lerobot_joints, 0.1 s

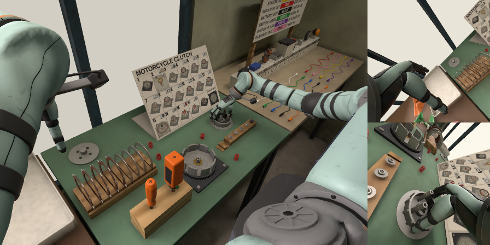R joints 35 42 -18 61 -123 83 88, 530 -329 27, 0 0 -100, 45 89 0, 76, tips 13 -7 104, 18 80 105, 4 84 105. L joints 59 98 -27 115 117 -94 67, 445 358 418, 0 0 -100, -100 0 0, 81, tips 13 10 103, 18 -89 104, 3 -89 105. Torso joints 301. Base. Camera 77 412 709, 52 -56 -65, -70 -72 6
{"right_j1.pos": 34.8, "right_j2.pos": 41.7, "right_j3.pos": -17.7, "right_j4.pos": 61.0, "right_j5.pos": -123.2, "right_j6.pos": 82.9, "right_j7.pos": 88.4, "right_grip.pos": 94, "right_thumb_x.pos": 12.8, "right_thumb_y.pos": -6.7, "right_thumb_z.pos": 104.4, "right_index_x.pos": 17.8, "right_index_y.pos": 80.3, "right_index_z.pos": 105.4, "right_middle_x.pos": 3.6, "right_middle_y.pos": 83.7, "right_middle_z.pos": 105.3, "left_j1.pos": 59.0, "left_j2.pos": 97.6, "left_j3.pos": -27.5, "left_j4.pos": 114.6, "left_j5.pos": 116.7, "left_j6.pos": -93.7, "left_j7.pos": 66.7, "left_grip.pos": 100, "left_thumb_x.pos": 12.7, "left_thumb_y.pos": 10.3, "left_thumb_z.pos": 103.3, "left_index_x.pos": 17.8, "left_index_y.pos": -89.0, "left_index_z.pos": 104.3, "left_middle_x.pos": 3.5, "left_middle_y.pos": -89.5, "left_middle_z.pos": 105.3, "t1.pos": 301.4, "forward.pos": 0.0, "left.pos": 0.0, "turn_left.pos": 0.0}

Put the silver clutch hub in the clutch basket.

{"right_j1.pos": 34.7, "right_j2.pos": 42.2, "right_j3.pos": -17.6, "right_j4.pos": 62.1, "right_j5.pos": -123.1, "right_j6.pos": 83.4, "right_j7.pos": 89.0, "right_grip.pos": 76, "right_thumb_x.pos": 13.1, "right_thumb_y.pos": 15.9, "right_thumb_z.pos": 107.3, "right_index_x.pos": 17.5, "right_index_y.pos": 66.6, "right_index_z.pos": 106.0, "right_middle_x.pos": 3.6, "right_middle_y.pos": 74.9, "right_middle_z.pos": 105.3, "left_j1.pos": 59.0, "left_j2.pos": 97.6, "left_j3.pos": -27.4, "left_j4.pos": 114.7, "left_j5.pos": 116.8, "left_j6.pos": -93.6, "left_j7.pos": 66.7, "left_grip.pos": 100, "left_thumb_x.pos": 12.7, "left_thumb_y.pos": 10.3, "left_thumb_z.pos": 103.3, "left_index_x.pos": 17.8, "left_index_y.pos": -89.0, "left_index_z.pos": 104.3, "left_middle_x.pos": 3.5, "left_middle_y.pos": -89.5, "left_middle_z.pos": 105.3, "t1.pos": 301.3, "forward.pos": 0.0, "left.pos": 0.0, "turn_left.pos": 0.0}
